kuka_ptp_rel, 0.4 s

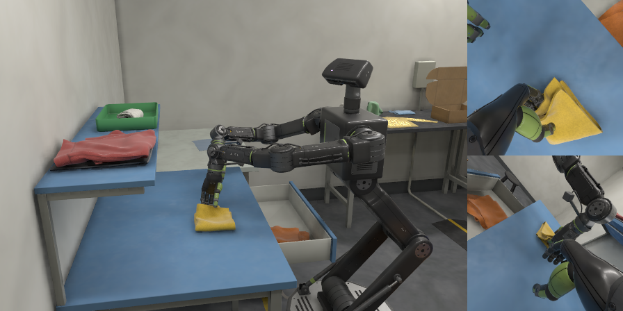R joints 60 41 -50 78 -76 72 109, 550 -167 904, 19 20 -96, -4 98 20, 57, tips 15 11 125, 21 83 125, 4 83 125, -13 83 121, -28 86 109. L joints 84 -2 -91 45 70 -88 -43, 594 63 871, 15 76 -63, -10 65 76, 34, tips 15 -22 124, 21 -72 126, 4 -71 126, -13 -72 121, -28 -74 110. Torso joints 378. Base. Camera 725 1529 1574, -13 -94 -31, -99 15 -1

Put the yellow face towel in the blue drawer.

R: PTP_REL {A1 -0.29, A2 -0.04, A3 -0.05, A4 -0.13, A5 -0.04, A6 -0.21, A7 -0.31}
R: GRIP(56.9)
L: PTP_REL {A1 0.19, A2 0.23, A3 -0.90, A4 0.27, A5 0.76, A6 0.46, A7 0.20}
L: GRIP(39.2)
SET_torso({t1 2.9})
